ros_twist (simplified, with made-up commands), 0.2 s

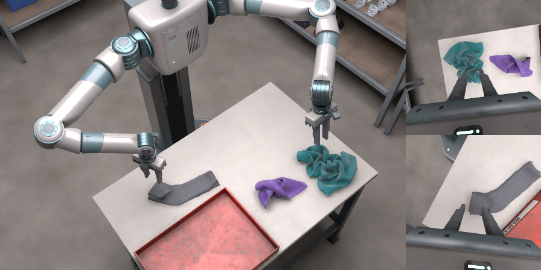R 385 -391 110, -3 -2 -100, 90 43 -3, 50. L 733 220 213, 21 0 -98, 0 -100 0, 37. Base. Camera 1274 -698 1690, -48 31 -82, 61 79 -6

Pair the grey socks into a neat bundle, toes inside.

right_twist: {linear: {x: -0.006, y: -0.005, z: 0.000}, angular: {x: 0.00, y: 0.00, z: 0.00}}
right_gripper: {position: 0.050}
left_twist: {linear: {x: -0.002, y: -0.002, z: 0.001}, angular: {x: 0.00, y: 0.00, z: 0.00}}
left_gripper: {position: 0.037}
cmd_vel: {linear: {x: 0.000, y: 0.000}, angular: {z: 0.00}}
